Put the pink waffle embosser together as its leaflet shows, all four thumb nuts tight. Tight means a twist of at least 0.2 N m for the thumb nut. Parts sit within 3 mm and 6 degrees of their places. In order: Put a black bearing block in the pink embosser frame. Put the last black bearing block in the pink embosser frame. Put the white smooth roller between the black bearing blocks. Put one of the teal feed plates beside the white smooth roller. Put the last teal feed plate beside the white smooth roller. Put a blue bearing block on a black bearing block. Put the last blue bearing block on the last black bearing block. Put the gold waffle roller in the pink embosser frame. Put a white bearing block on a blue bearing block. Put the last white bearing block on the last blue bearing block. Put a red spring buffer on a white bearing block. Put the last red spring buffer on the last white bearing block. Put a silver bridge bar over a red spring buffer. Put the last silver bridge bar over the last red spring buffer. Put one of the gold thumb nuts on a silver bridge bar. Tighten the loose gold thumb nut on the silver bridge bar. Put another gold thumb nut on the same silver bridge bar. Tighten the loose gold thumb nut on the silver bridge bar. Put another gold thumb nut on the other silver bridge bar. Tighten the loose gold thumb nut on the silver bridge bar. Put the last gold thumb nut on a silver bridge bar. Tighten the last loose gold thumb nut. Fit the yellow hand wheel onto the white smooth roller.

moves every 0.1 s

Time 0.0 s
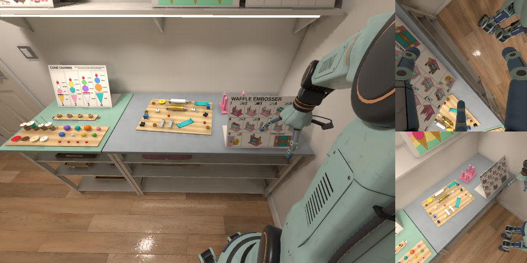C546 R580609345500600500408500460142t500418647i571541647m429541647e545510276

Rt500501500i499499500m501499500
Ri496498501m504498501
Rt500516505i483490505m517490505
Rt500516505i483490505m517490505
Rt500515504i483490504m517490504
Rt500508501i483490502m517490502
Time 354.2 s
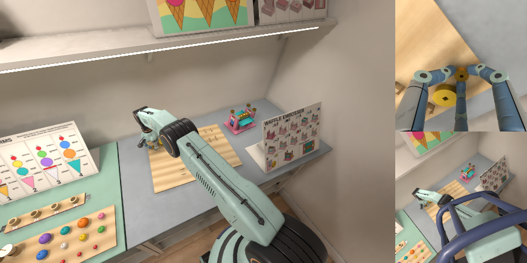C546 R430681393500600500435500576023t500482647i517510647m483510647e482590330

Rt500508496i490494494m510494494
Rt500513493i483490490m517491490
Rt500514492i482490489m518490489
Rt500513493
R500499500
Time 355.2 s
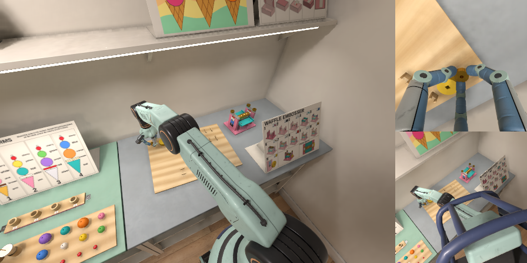C546 R430672393500600500435500576020t500483646i516509646m484509646e483584329

R500484500
R500491500
R500497499500500500500
hold
R500500500
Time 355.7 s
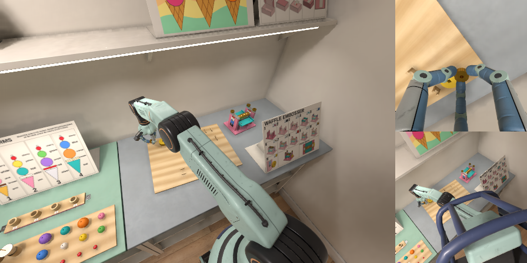C546 R430667393500600500435500576020t500483646i516509646m484509646e483582328

R503500501500499500500
R515496505500494500500
R529491509500487500500m518491490
R543487513500480500500
R554485516500476500500
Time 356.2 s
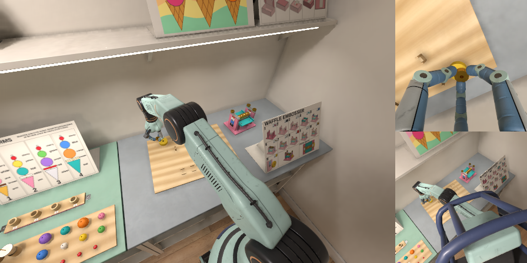C546 R442664396500600500422500563020t500483646i516509646m484509646e490572330

R557484517500475500500
R558483518500474499500
R558483517500474499500
R558484517499474499500
R559484517499474499500
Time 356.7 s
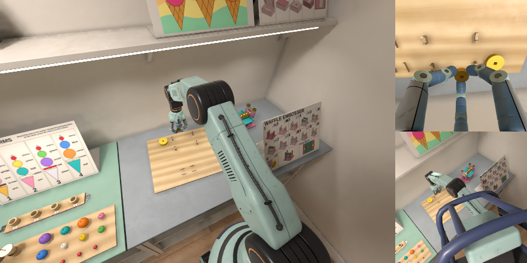C546 R473655405500600500402500519020t500483646i516509646m484509646e507558333

R559483517500473499500
R558483518500473500500
R557484517500474500500
R558484518500474499500i482491490
R558484517500474499500
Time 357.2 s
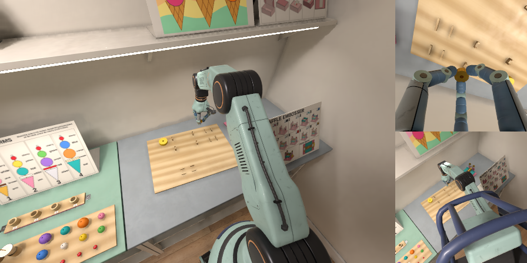C546 R505646414500600500405500470020t500483646i516509646m484509646e523552336

R559486517500474499500
R559487517500473499500
R559490517500473499500
R559492518500474500500
R560495518500473500500
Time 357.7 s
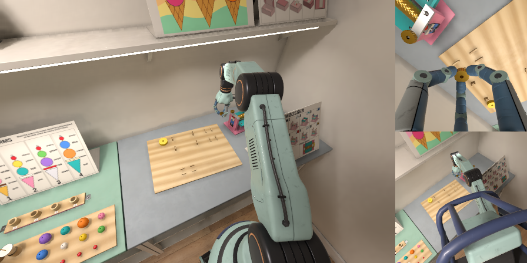C546 R538640423500600500431500428020t500483646i516509646m484509646e539556340

R559500517500473499500
R551508515500477499500
R540515512500482500500
R522518507500489500500
R509517502
